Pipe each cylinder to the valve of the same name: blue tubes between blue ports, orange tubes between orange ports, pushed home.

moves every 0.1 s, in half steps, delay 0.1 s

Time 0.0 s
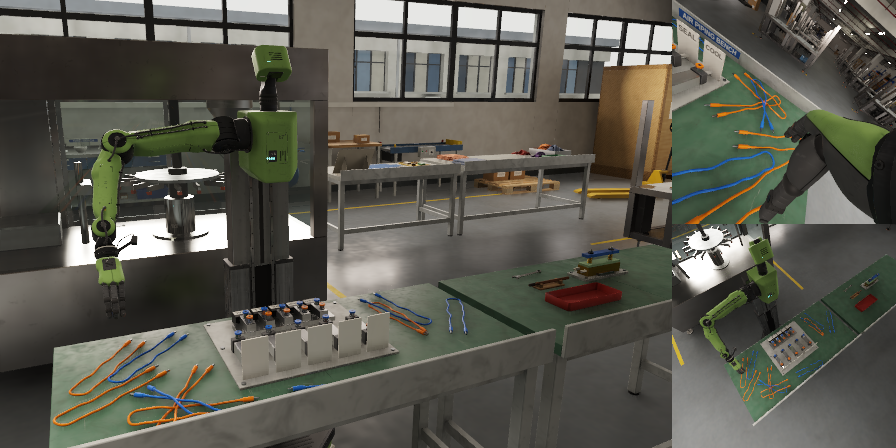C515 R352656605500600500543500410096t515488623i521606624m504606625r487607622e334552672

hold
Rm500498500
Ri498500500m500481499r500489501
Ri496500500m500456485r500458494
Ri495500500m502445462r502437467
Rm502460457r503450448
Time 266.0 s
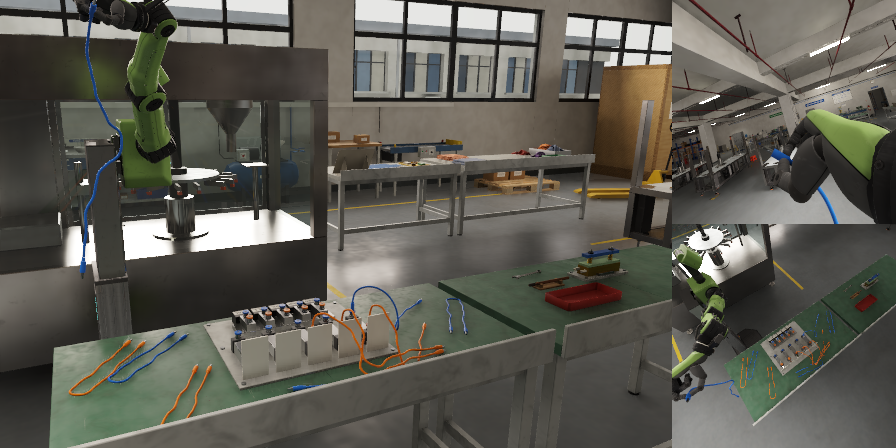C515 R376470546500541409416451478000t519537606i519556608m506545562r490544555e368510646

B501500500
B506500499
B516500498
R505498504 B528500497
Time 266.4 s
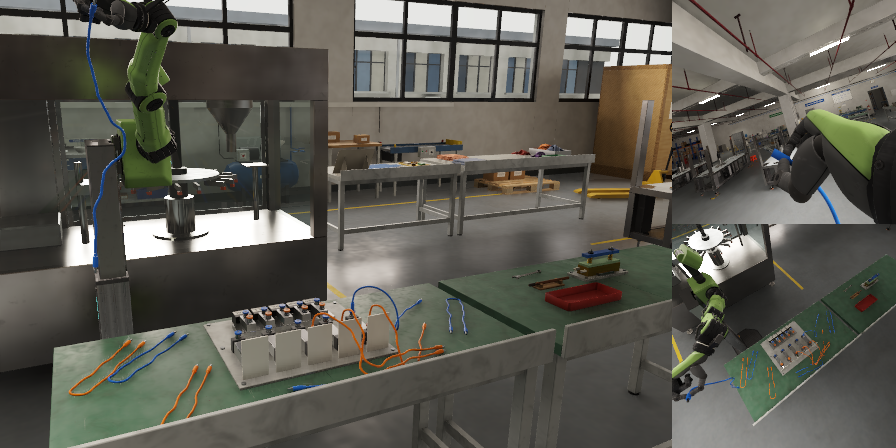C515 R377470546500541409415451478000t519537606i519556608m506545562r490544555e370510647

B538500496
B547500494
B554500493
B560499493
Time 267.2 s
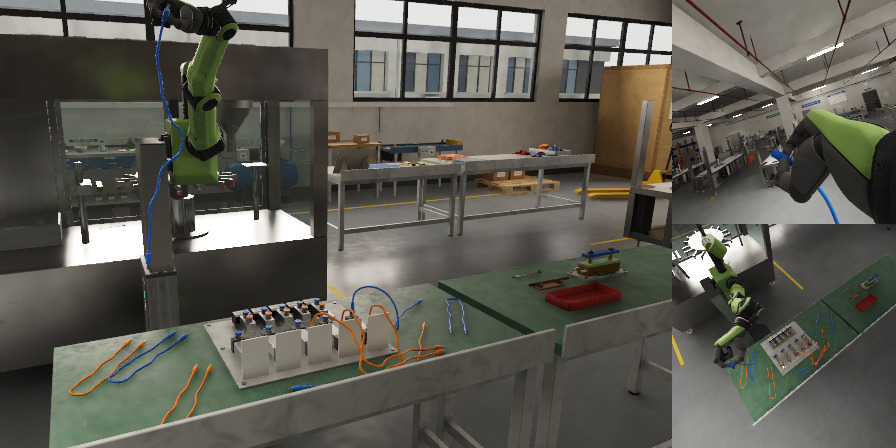C515 R412470564497541409415451481000t519537606i519556608m506545562r490544555e404510663

B559499492
B554500493
Rt503525482i507474476 B547500496
B538500497
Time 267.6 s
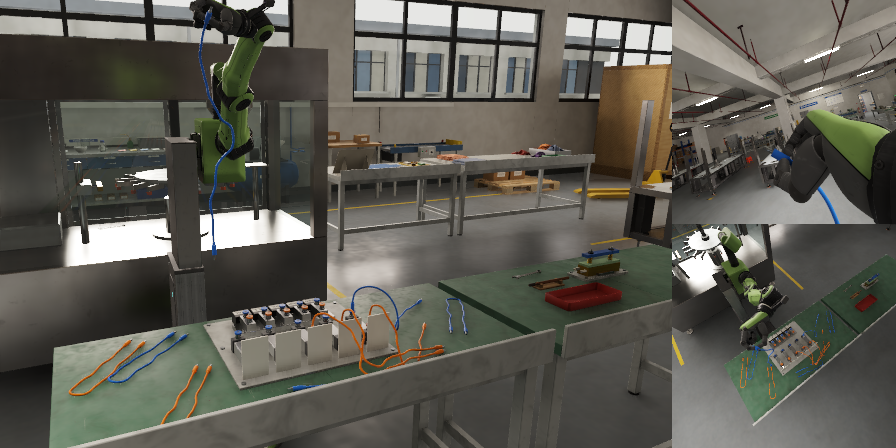C515 R434470574495541409415451483000t519537606i519556608m506545562r490544555e431510674

B528500496
B518500497
B508500498
B506500494
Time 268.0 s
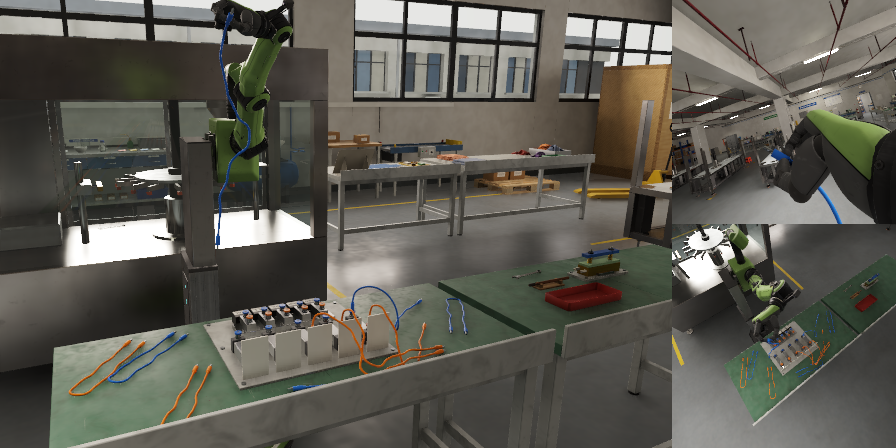C515 R440470577494541409415450484000t519537606i519556608m506545562r490544555e438510677

B514500485
B526499473
R512498508 B536499462
B545498453
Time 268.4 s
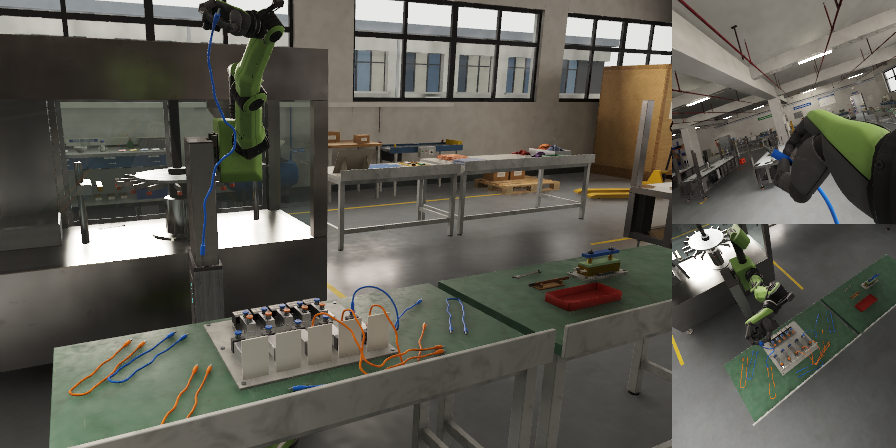C515 R432470577487541410413451490000t519537606i519556608m506545562r490544555e439510678

R507498503 B553497445
R498500499500502500500 B559497439
B562496436
R501500498 B565496431
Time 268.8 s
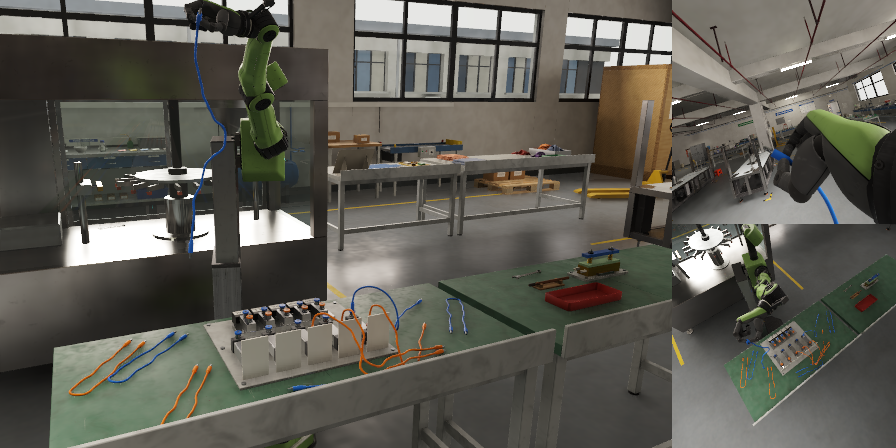C515 R418470581470541414413451507000t519537606i519556608m506545562r490544555e444510678

B566496431
B565496433
B562496435
B557496440
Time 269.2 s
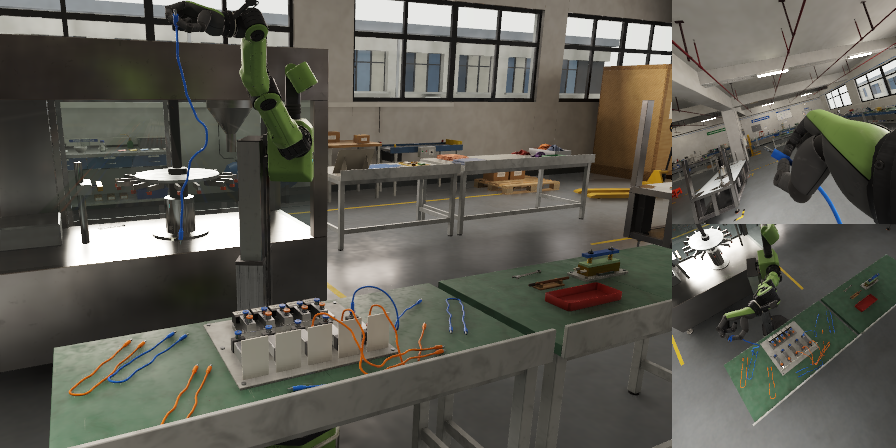C515 R406470587454540421416451523000t519537606i519556608m506545562r490544555e448510678

B551497447
R496500500 B543498457
R497500501 B535498466
R499500502 B525499475
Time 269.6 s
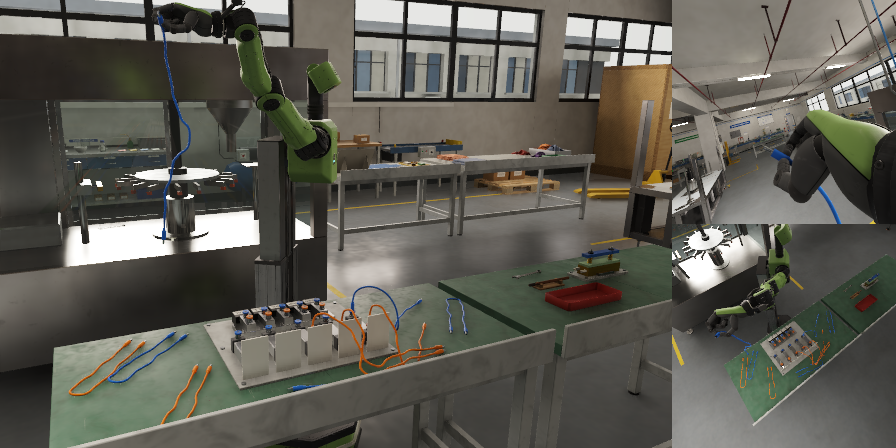C515 R395470595442541430421451537000t519537606i519556608m506545562r490544555e452510677

B514499486
R497500501
hold
hold
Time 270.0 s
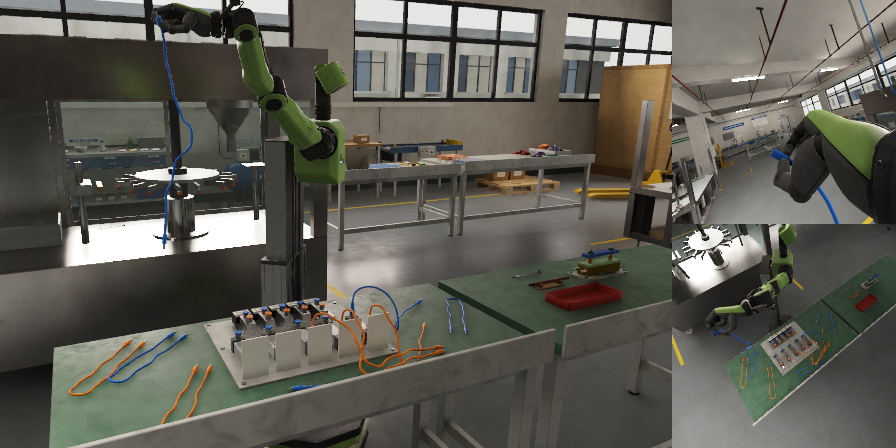C515 R394470595440541431422451539000t519537606i519556608m506545562r490544555e453510677

hold
hold
hold
R502498501
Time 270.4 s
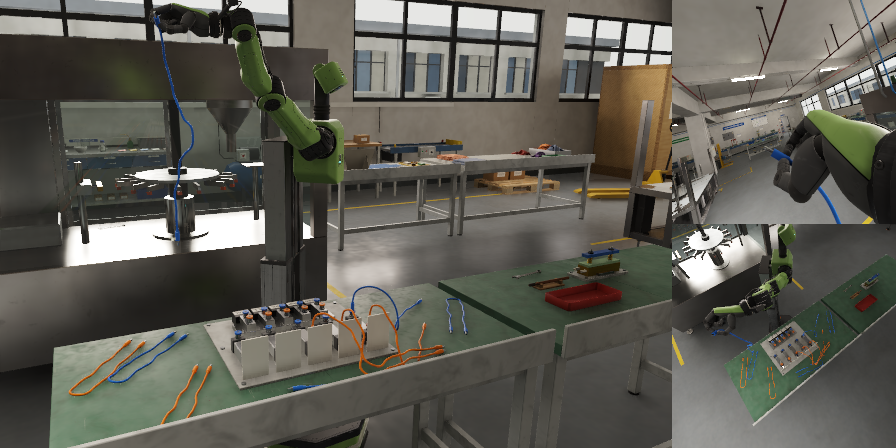C515 R394470596440541431422451539000t519537606i519556608m506545562r490544555e453510677

hold
hold
hold
hold
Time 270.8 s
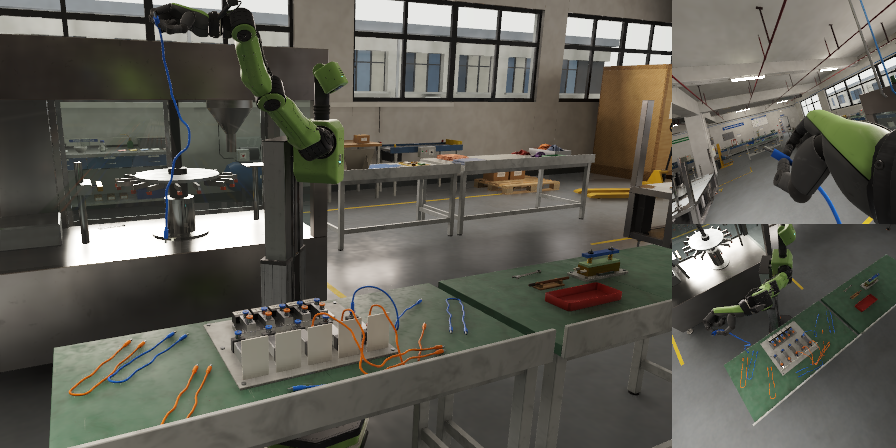C515 R393470596440541431422451539000t519537606i519556608m506545562r490544555e453510677

hold
hold
hold
R514504482496494500500
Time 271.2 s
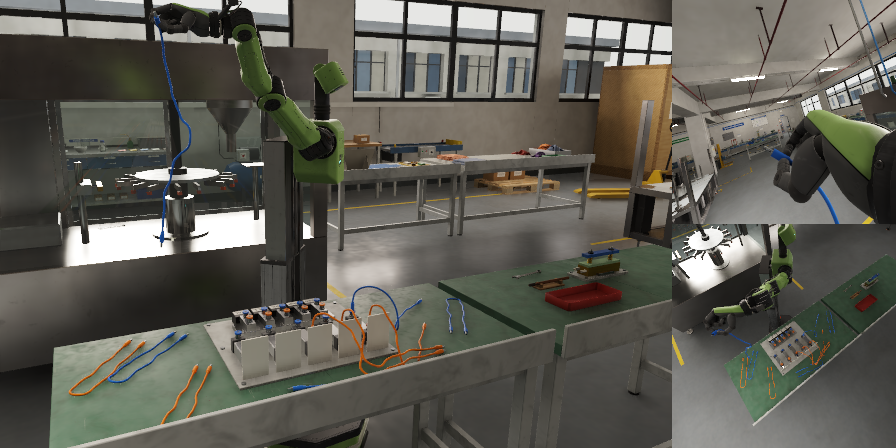C515 R394470596440541431422451539000t519537606i519556608m506545562r490544555e453510677

R528508462488488501500
R533510456487484501500
R534508458488484501500
R530506463488486501500
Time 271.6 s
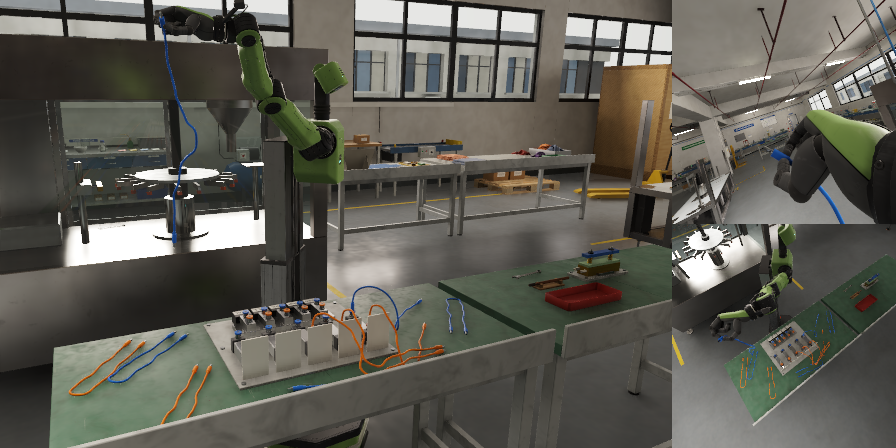C515 R400472587447534422419453535000t519537606i519556608m506545562r490544555e453513675

R528504467488486501500
R530504467488484501500
R530502467488484501500
R530502467490484502500
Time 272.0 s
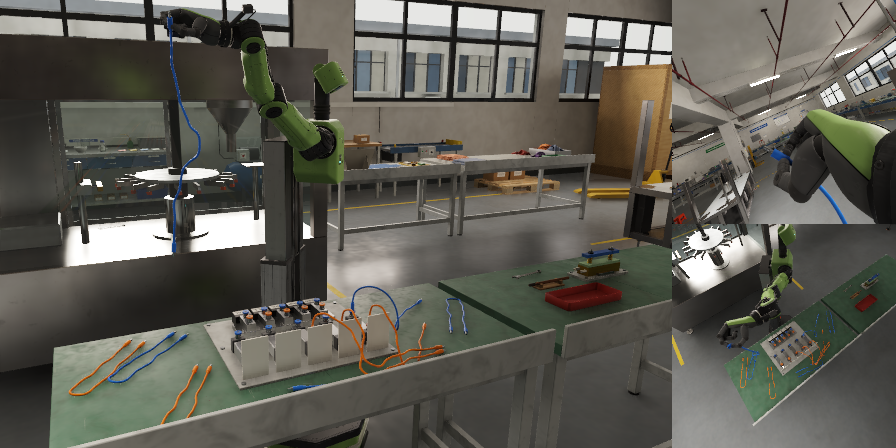C515 R407472579456526414416455529000t519537606i519556608m506545562r490544555e454515673

R531502470490484502500
R530498472490484502500
R532496473489484504500
R545498463488478503500
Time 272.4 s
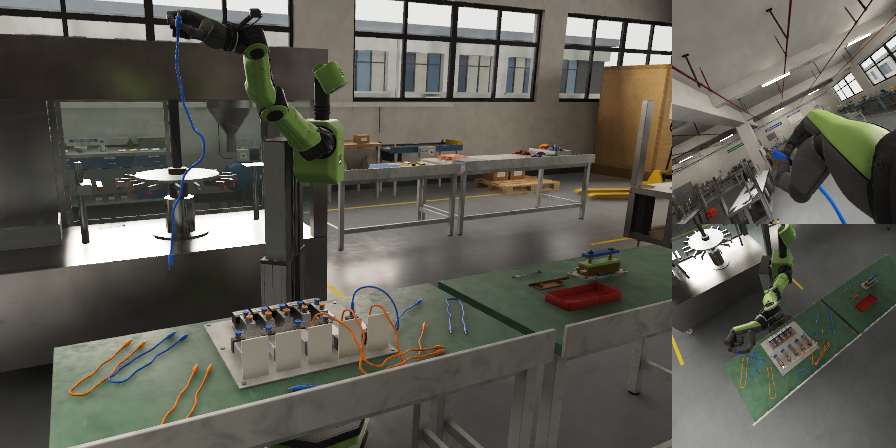C515 R414472571467518407413455522000t519537606i519556608m506545562r490544555e455517671

R558500454483470503500
R565500452483466503500
R565498457485466504500
R565494463484466506500
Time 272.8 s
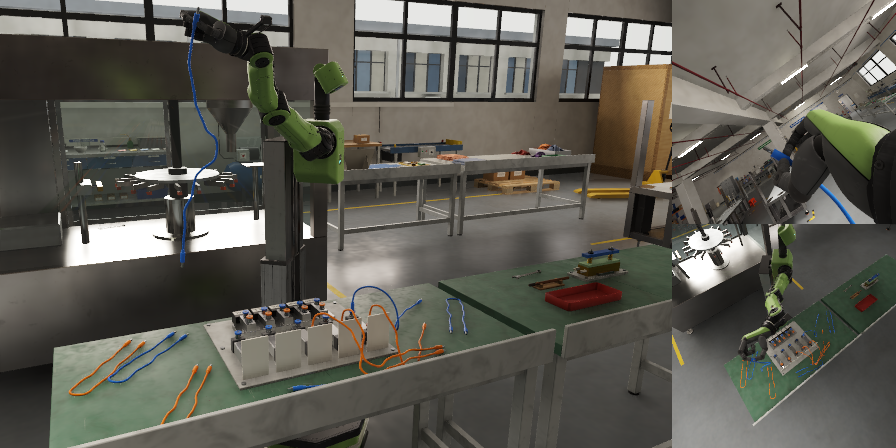C515 R427472562487508401411455509000t519537606i519556608m506545562r490544555e456520670

R566490470486466507500t502525483i507474475
R568492476488466508500
R568492480487466510500
R566490484489464510500
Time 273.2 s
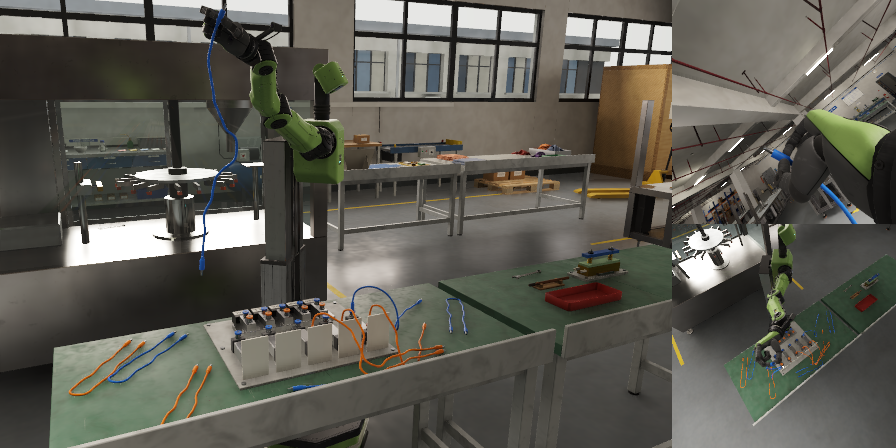C515 R442470555512497401414450491000t518537606i519556608m506545562r490544555e458523668

R567490488489464510500
R568492495490466513500
R570494500492466514500
R570494505492466514500
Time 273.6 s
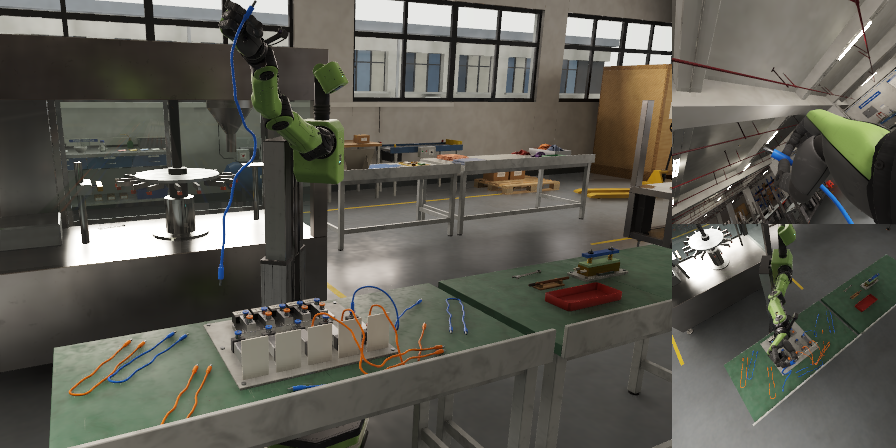C515 R458468553538492408424441474000t518537606i519556608m506545562r490544555e459524667

R568494509493468516500
R569496513493468516500
R569498518493466516500
R569502522494468519500
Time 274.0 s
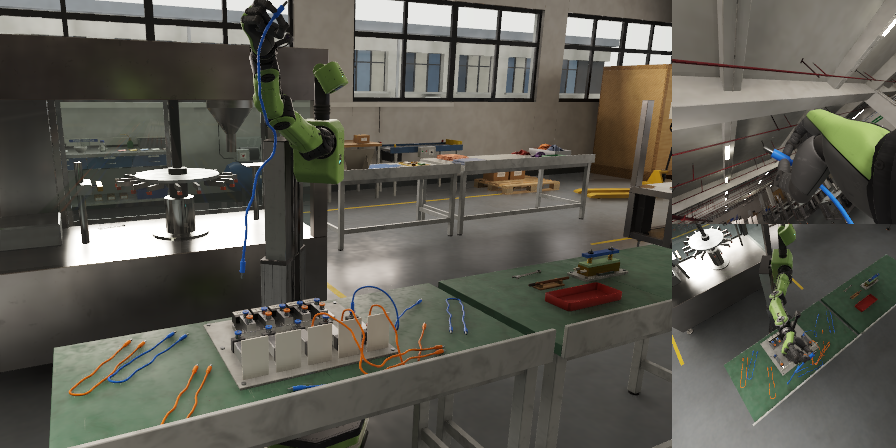C515 R477468556563493423442430459000t518537606i519556608m506545562r490544555e461523666

R567502526493470521500
R566504529495470522500
R566508534495470522500
R565510536494470524500
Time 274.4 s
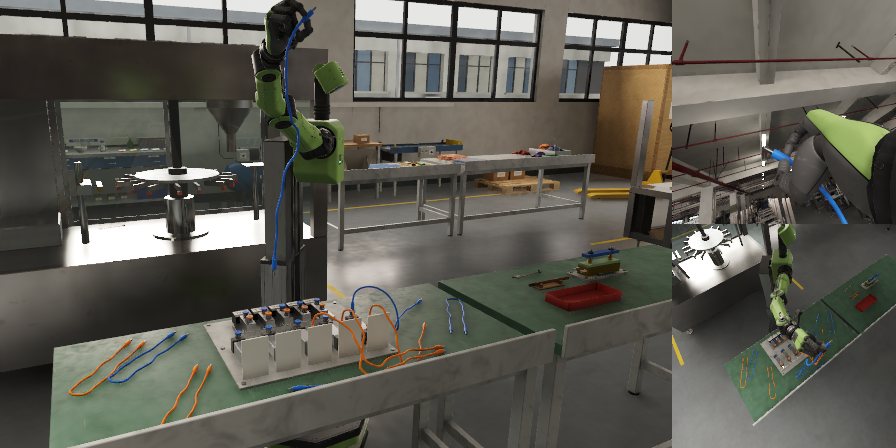C515 R492469562580502439465420451000t518537606i519556608m506545562r490544555e463522666

R564510539494470524500
R560512542493472525500
R559516544493474525500
R558516546493474525500
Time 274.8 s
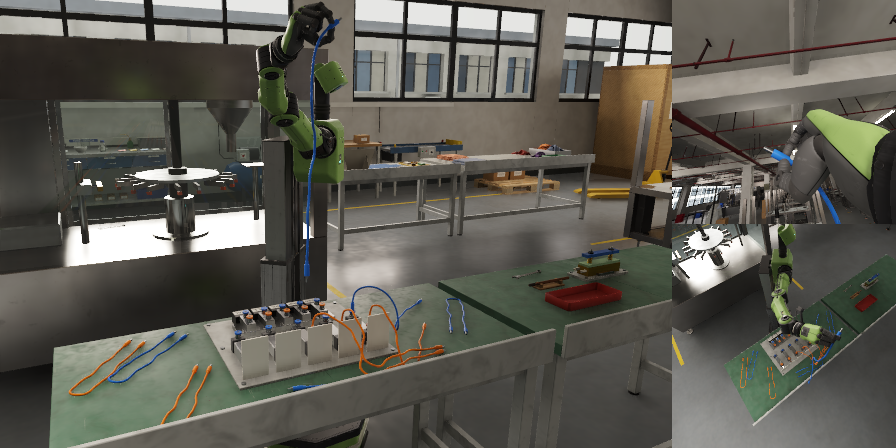C515 R506473571589515457491414450000t518537606i519556608m506545562r490544555e465520666

R558520548493474525500
R555522549492474527500
R552522550490474526500
R549522552490476526500
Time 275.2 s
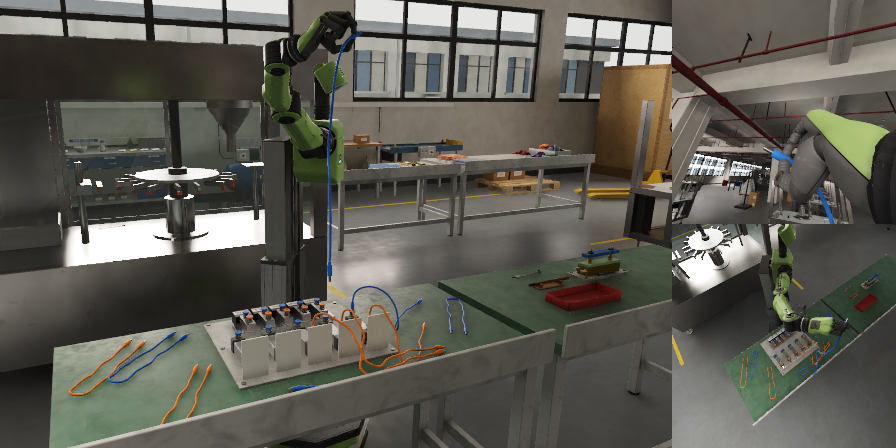C515 R519478582591532474518412457000t518537606i519556608m506545562r490544555e467518667

R547522552490476526500
R546524553488476527500
R544524554486474527500
R540524553487474525500
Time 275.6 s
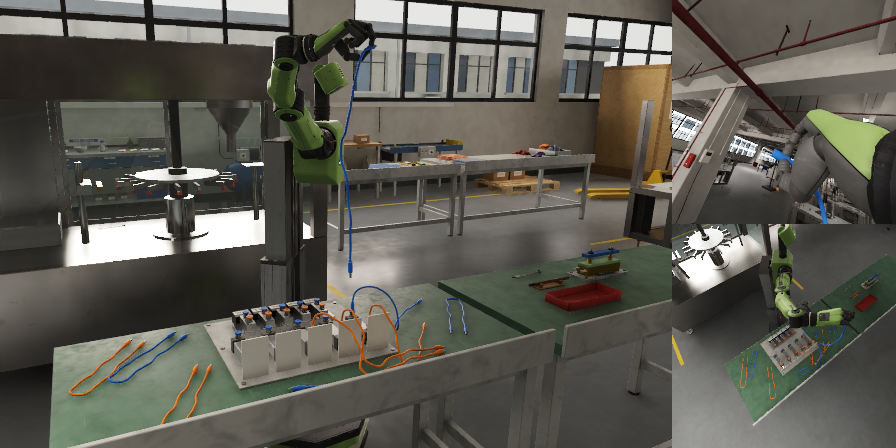C515 R527483592587546485540414468000t518537606i519556608m506545562r490544555e469517668

R538524552487474525500
R536524551485474524500
R531524549484476521500
R518516532490486513500t503523485i507475476
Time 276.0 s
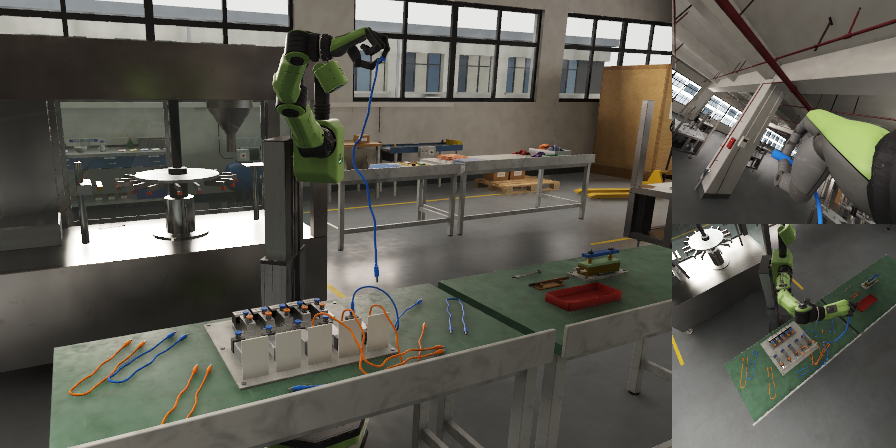C515 R535489603579561495560421486000t518537606i519556608m506545562r490544555e471514668

Rt502521487i506477478
Rt501517491i505479483m500501499r500500499
Rt500513494i504483486m500501498
Rt500510495i504485488m500501499
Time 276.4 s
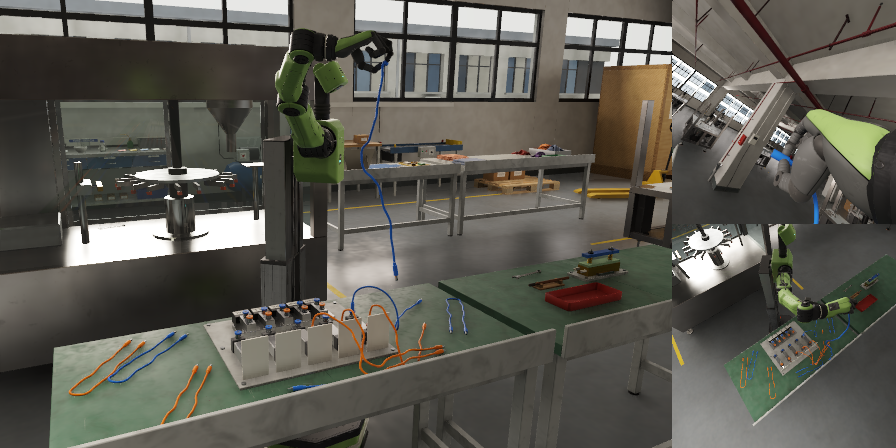C515 R537491606577563497563423491000t518536606i519556608m506546561r490544555e472513669

hold
hold
R514508524491490509500m500499501r500500501
R523520546484478517500
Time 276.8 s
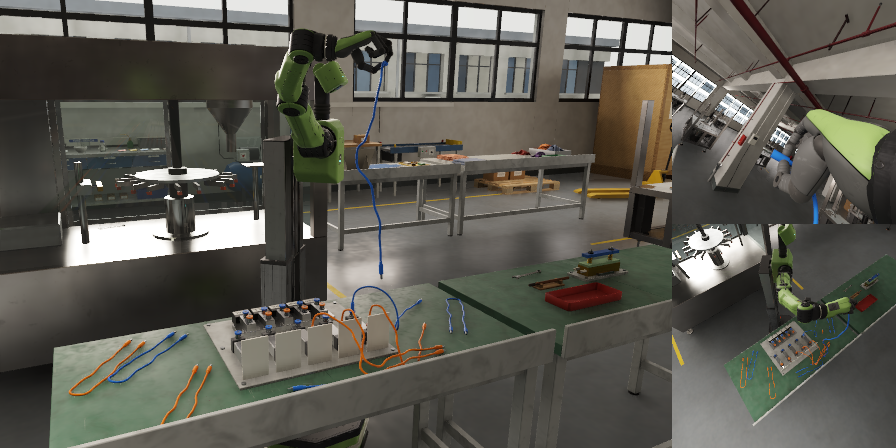C515 R538492608576565498565424495000t518535606i519555608m506546561r490544554e472513669

R529522552479474517500
R528522554479474517500t500513494
R525520553477474516500i504485488
R521520551478474514500
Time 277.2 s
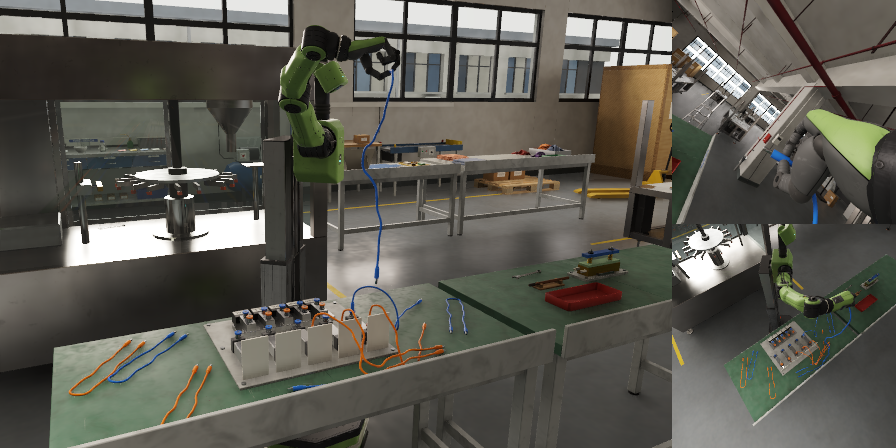C515 R544497619567575500573435520000t518535606i519555608m506545562r490544555e473510670

R519520550477474512500t500511496i503486489
R519520550477472512500
R519518550476472509500t500511495
R518516548477472507500t500513494i503485488
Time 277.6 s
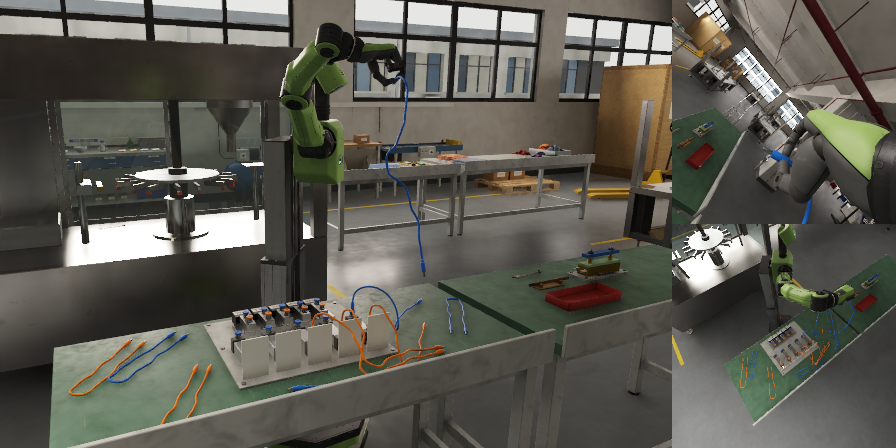C515 R548501629560580500571447546000t518535606i519555608m506545562r490544555e474507672

R516518547478472505500t500512495i502486489
R515518546476472505500i503486489
R515516546477472503500
R514516548477470503500
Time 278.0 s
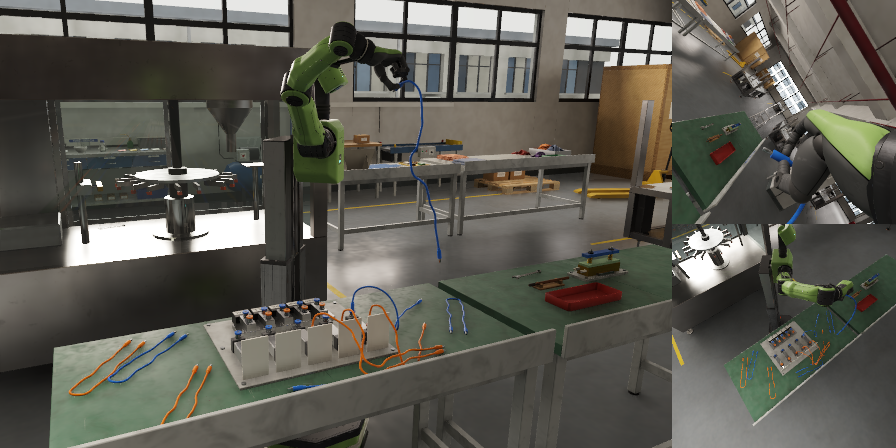C515 R551505638557582498562458566000t518535606i519556608m506545562r490544555e475506673

R512516547478470501500
R513516545478470499500
R513516545477470498500
R511516544477470498500
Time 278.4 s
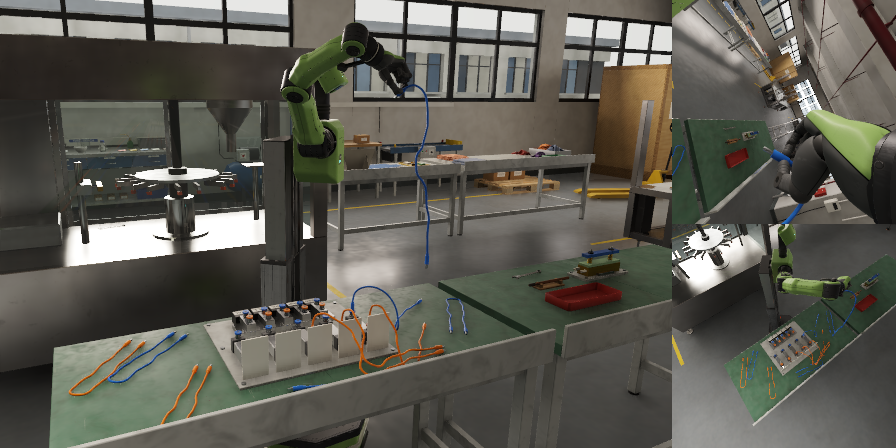C515 R554509648557582497545472585000t518535606i519556608m506545562r490544555e475503674

R510518546479470497500
R510518546480470496500
R508518545480470496500
R506518544481468494500
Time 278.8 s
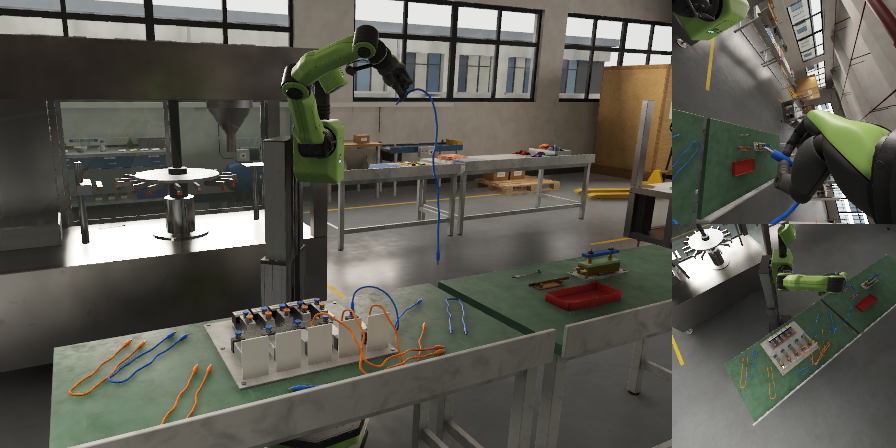C515 R557513659560580497521488597000t517535606i519556608m506545562r490544555e475500677

R506518544481468494500
R509520543481468494500
R509522543482468492500
R510524542482468492500
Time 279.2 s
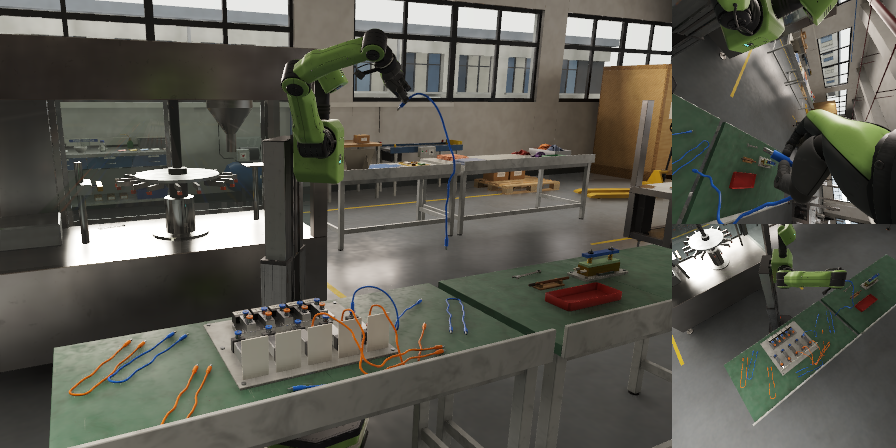C515 R559517667563577500499500600000t517535606i519556608m506545562r490544555e475498679

R512530538484470493500
R515538535486470492500
R517546530488470492500
R522552525490472493500
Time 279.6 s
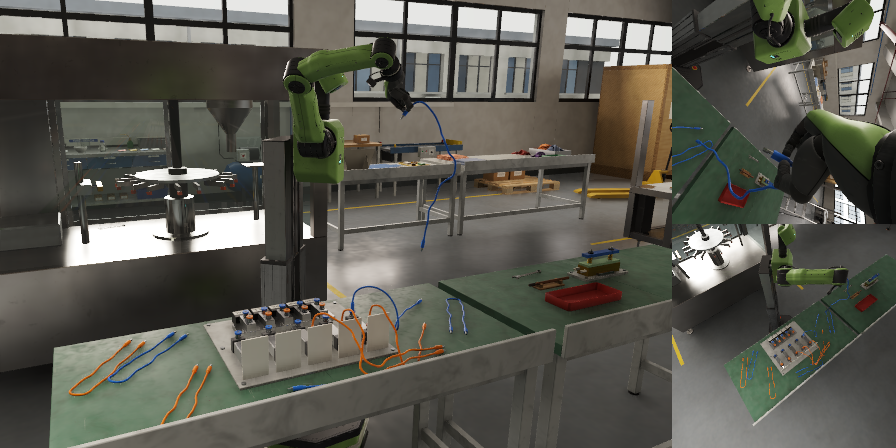C515 R563525677567573508473514595000t517535606i519556608m506545562r490544555e477496680

R523558521492474494500t502512494
R523562517494476495500
R526570511495478496500
R525578509498478495500
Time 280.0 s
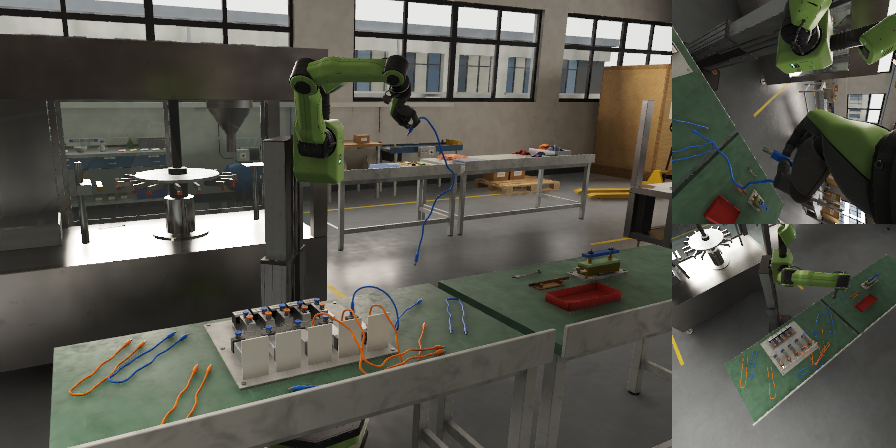C515 R568537680568572517458519589000t518535606i519555608m506545562r490544555e481497679

R524586506500480496500
R522592501501484498500t502515493i504484487
R518596499501486498500t502513494i504485488
R513598499503488499500t502516492i504483486
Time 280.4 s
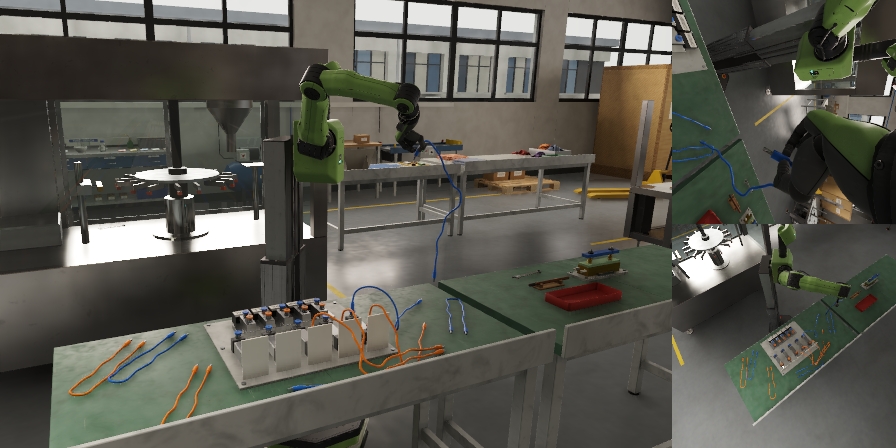C515 R573557682566570527446520582000t518535606i519555608m506545562r490544555e490501675

R507594499503488499500t502519489i505481483
R503590497503490499500t503522487i506479481
R500584500502492501500t503524485i506477479
R497574501502492501500t504527482i507475476
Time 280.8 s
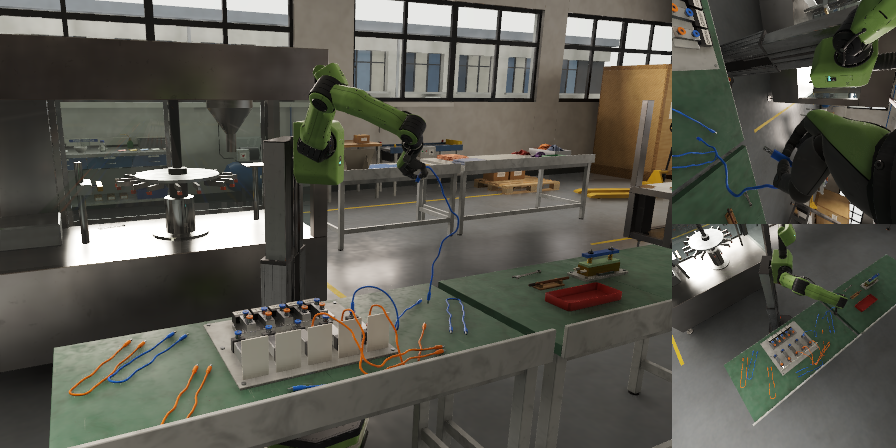C515 R574580681564569534439519577000t518536606i519556608m506545562r490544555e499511670

R493564501502494501500
R493554501502496501500t502523486i506477479
R492546503500496500500t501518490i505479483
R493538501500496500500t500514493i504483487m500501499r500500499
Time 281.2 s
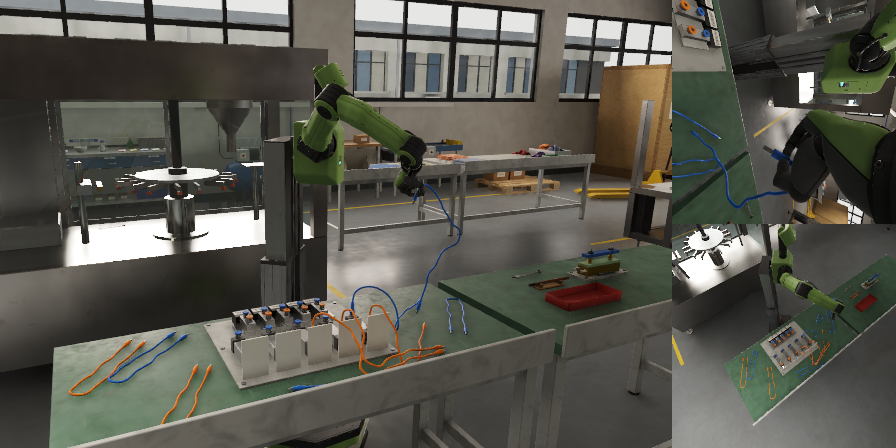C515 R572592682562569538435517574000t519536606i519556608m506545562r490544555e503517668

R493528501t500510495i503486489
R495520502500498500500
R497512501t501513494i504485488m500500501r500500501
Rt501512495i503486489
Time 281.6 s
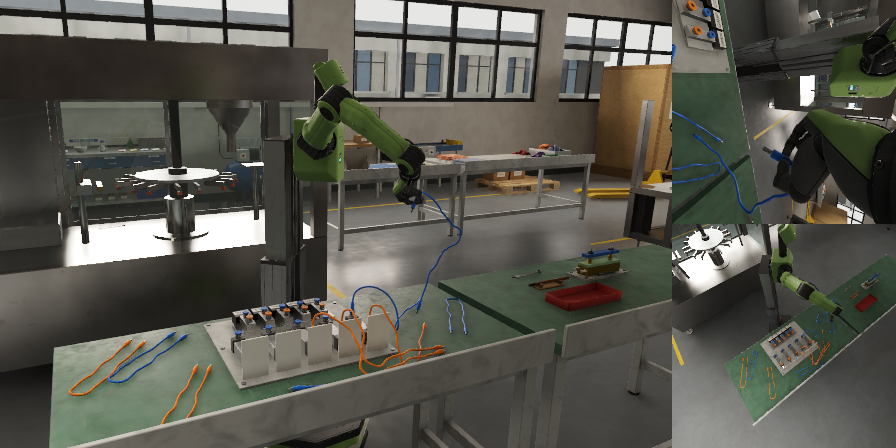C515 R571597682561568539434517573000t518535606i519556608m506546561r490544554e504517667

Rm500499501
hold
hold
hold
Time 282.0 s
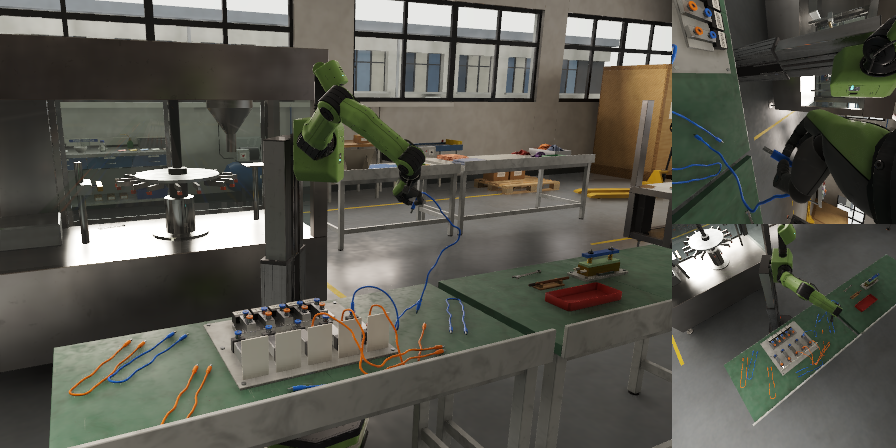C515 R571597682561569539434517573000t518535606i519556608m506545562r490544555e505517667

hold
hold
R497502501
R497504501
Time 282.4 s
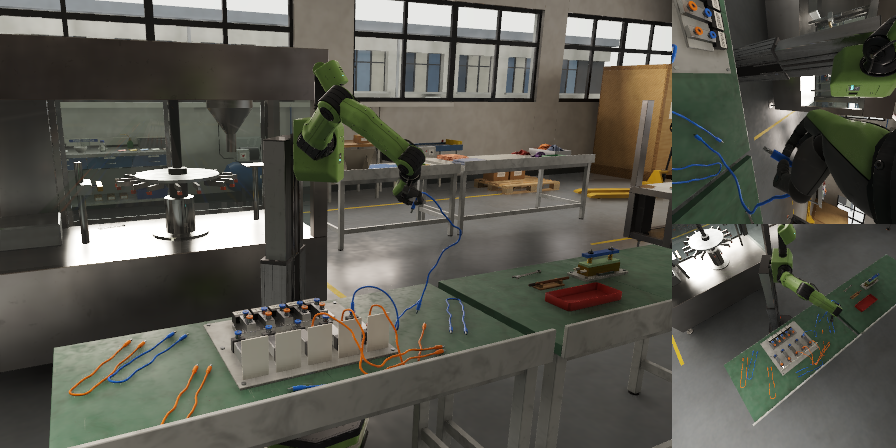C515 R571597682561569539434517573000t518535606i519556608m506545562r490544555e505517667

hold
hold
hold
R486516498508502501500
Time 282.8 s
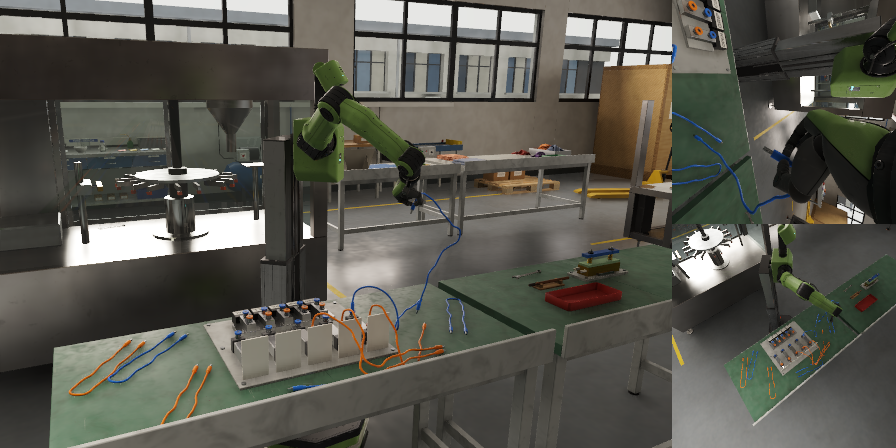C515 R571598682561569539434517573000t518535606i519556608m506545562r490544555e505517667

R469534491517506501500
R451552482525510502500
R435564478529514504500
R428570479530516502500
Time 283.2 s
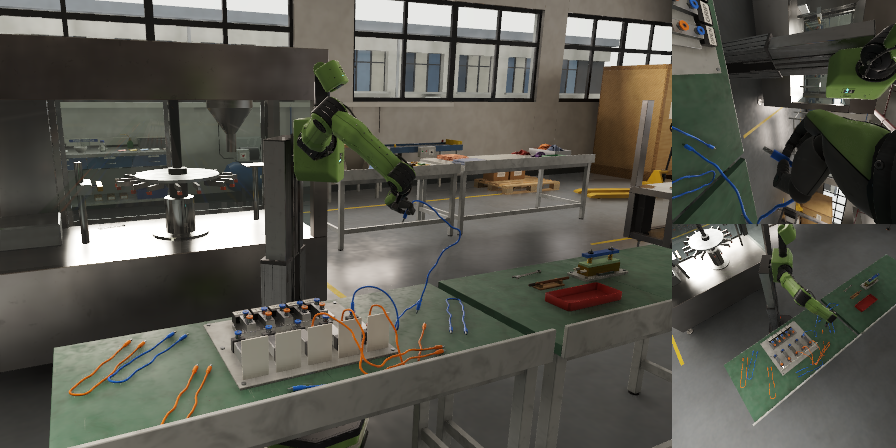C515 R561608679563562546440503580000t518535606i519556608m506545562r490544555e496530661

R428568481528520501500
R427568483526522501500t501515493i504484487r500499500
R425568482522522499500t502518491i505481485
R423566481519524497500t502520488i505479482
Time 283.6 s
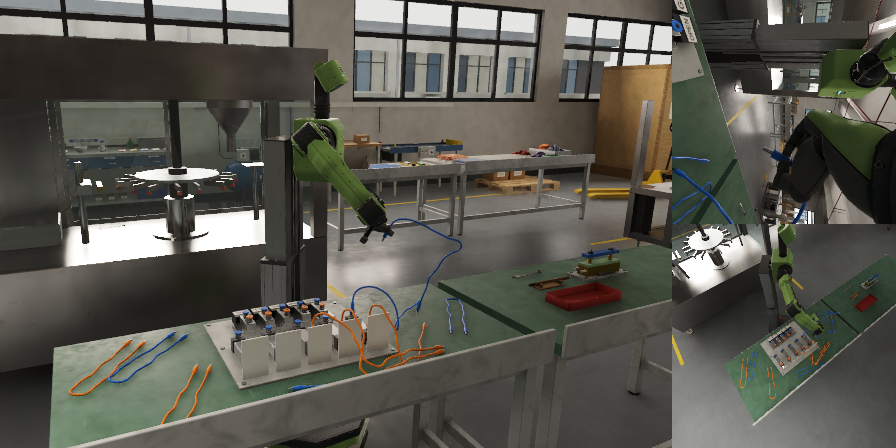C515 R544623675571553547453486587000t518536606i519556608m506545562r490543556e481548657

R423566481516528494500t503523486i506477480
R424564484514530493500t503525483i507476477
R441548489510524493500t503526482i507475476
R473522497
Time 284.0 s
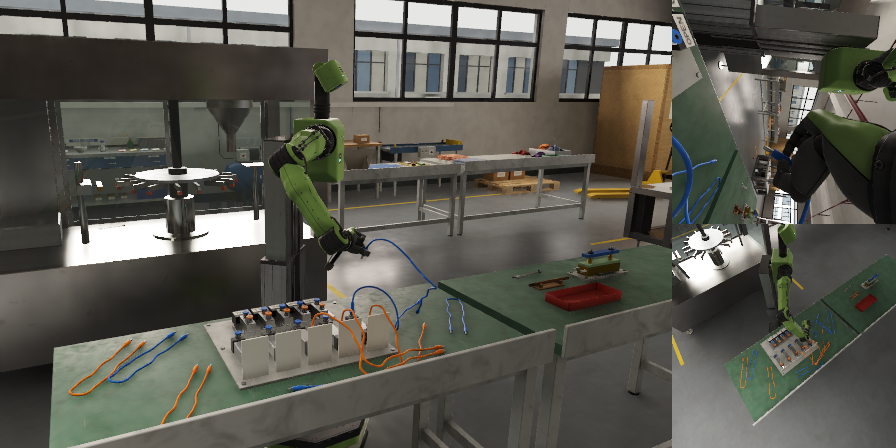C515 R529636671582544536471478593000t519536606i519556608m506545562r490543556e464563660

R496504500
hold
Rt502522486i506477479r500501500
Rt501518489i505479483m500501498r500501498
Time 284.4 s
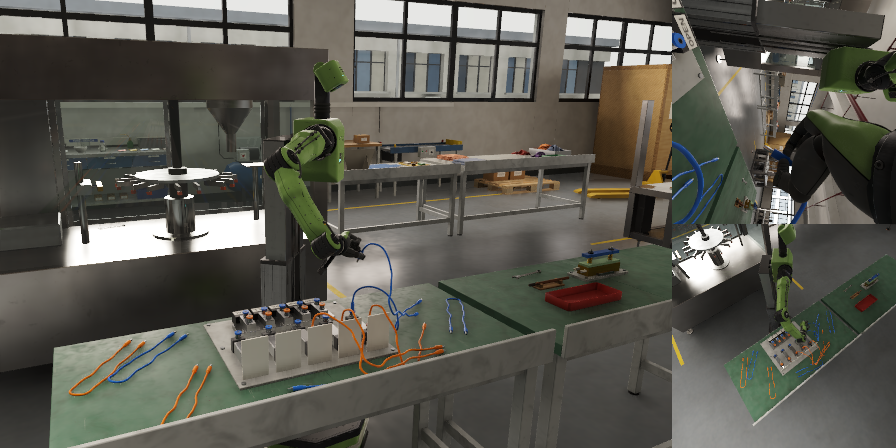C515 R529636671583544536471478593000t519536606i519556608m506545562r490543555e464563660

Rt500514492i504483486
Rt500511495i503486489
Rm500500501r500500501
R494506499500504500500
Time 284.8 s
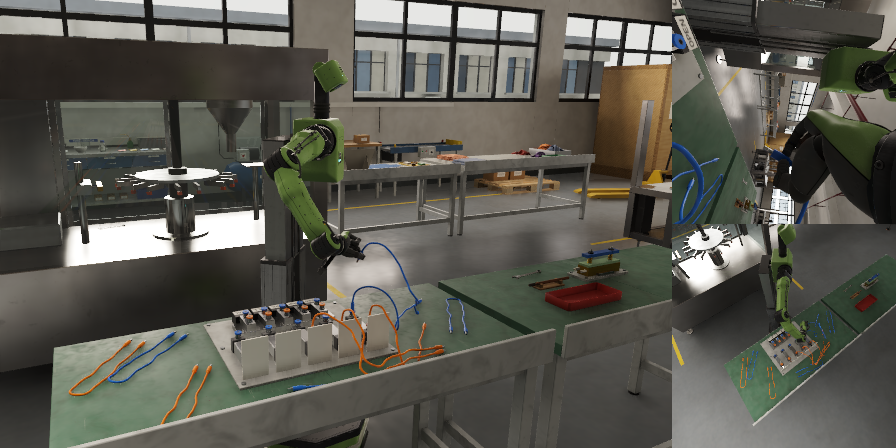C515 R528636671582544536471478593000t519536606i519556608m506546561r490544554e464563660

R480516496502508496500
R470520493502512495500
R468522494504514495500
R467524496503514497500
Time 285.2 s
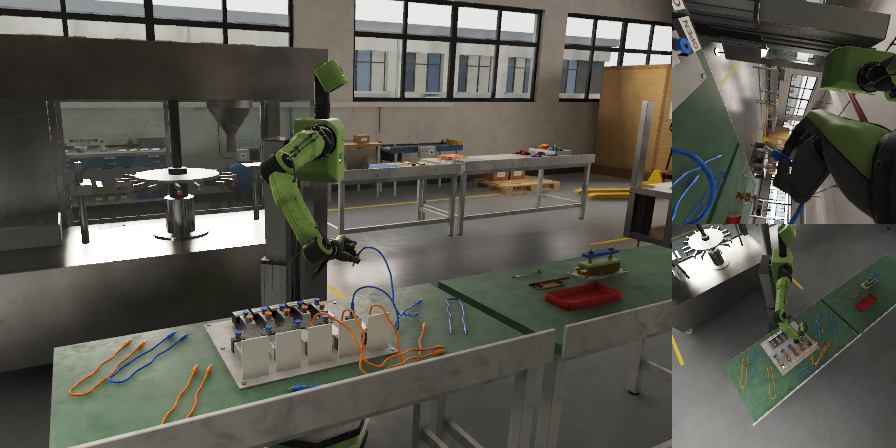C515 R524640669586541531477477595000t519536606i519556608m506546562r490544555e460566661

R469524497502514496500
R459534495501518494500t501513494i503485488m500499501
R438548492500526491500t500512495i502486489
R426556489498532490500i503486489
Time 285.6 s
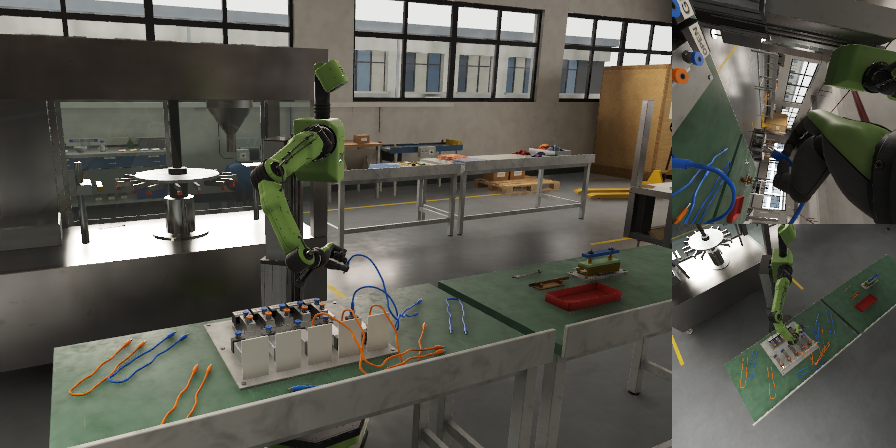C515 R515647668591537519489476597000t519536606i519556608m506545562r490544555e452573666

R424558488493534490500
R436556487489532491500t501515492i503484487
R453552483485530489500t502518490i505481485
R470546478482528487500t502521488i505479482
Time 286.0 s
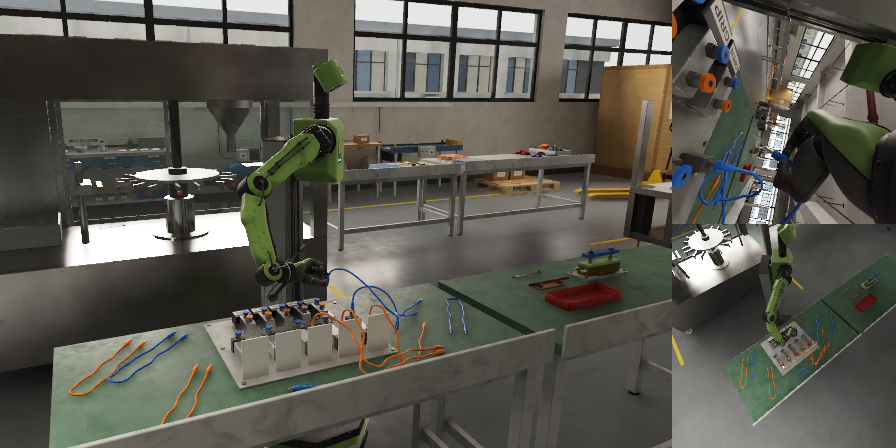C515 R499660663595529491514484598000t518536606i519556608m506545563r490544555e438588680

R486540472477524488500t503523486i506477480
R501534468478522490500t503525483i507476477
R512530468480520491500t503526482i507475476
R516522474484516493500t502522486i506477480m500501499
